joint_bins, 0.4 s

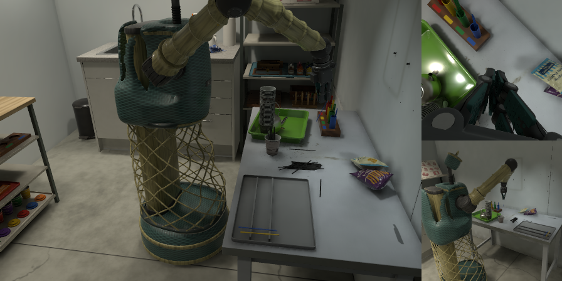R joints 130 20 47 103 -57 -47 21, 747 24 247, 14 20 -97, 63 -77 -6, 3. Torso joints 592. Base. Camera 874 -1502 778, -37 82 -45, 92 39 -4

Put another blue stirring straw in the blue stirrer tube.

130 107 129 125 101 170 149 10 128 128 128 128
